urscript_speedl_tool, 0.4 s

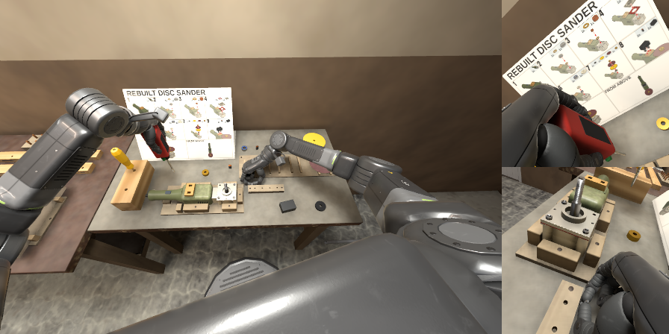R 3 640 370, -4 93 -38, -100 -5 -1, 0, tips 17 36 106, 19 52 108, 6 44 69, -10 41 61, -21 41 55. L -286 409 387, 0 100 0, 11 0 -99, 36, tips 15 -20 124, 20 -71 126, 4 -71 125, -12 -70 120, -28 -67 109. Base. Head -17 53. Camera 641, 0 81 59, 100 0 0

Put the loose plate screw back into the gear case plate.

speedl(in_tool([0.007, 0.002, -0.031, 0.00, 0.00, 0.00]), a=5) # right
rq_move(255) # right
set_thumb([0.000, 0.000, 0.000]) # right
set_index([0.000, 0.000, 0.000]) # right
set_middle([0.000, 0.000, 0.000]) # right
set_ring([0.000, 0.000, 0.000]) # right
set_little([0.000, 0.000, 0.000]) # right
speedl(in_tool([0.000, 0.000, 0.000, 0.00, 0.00, 0.00]), a=5) # left
rq_move(199) # left
set_thumb([0.000, 0.000, 0.000]) # left
set_index([0.000, 0.000, 0.000]) # left
set_middle([0.000, 0.000, 0.000]) # left
set_ring([0.000, 0.000, 0.000]) # left
set_little([0.000, 0.000, 0.000]) # left
set_base([0.000, 0.000, 0.000])
set_head([0.00, 0.00])
